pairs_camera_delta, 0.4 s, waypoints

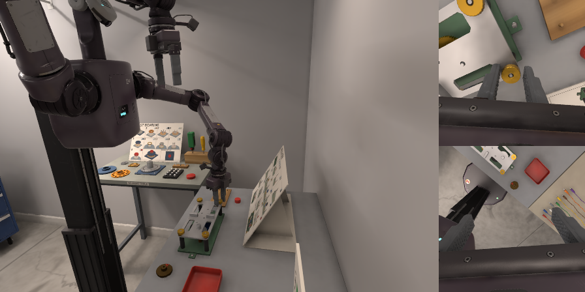R -141 -181 657, 5 95 30, 54 22 -81, 110. L 2 240 1042, 5 95 30, 69 -25 68, 32. Base. Camera 622, -5 -95 -30

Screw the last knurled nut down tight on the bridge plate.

R: position x=+0 y=+0 z=+0 | L: position x=+0 y=+0 z=+0 rotation rx=-0.9 ry=-21.7 rz=-6.8 grip=-16 | base forward=+0 left=+0 turn_left=+0.0
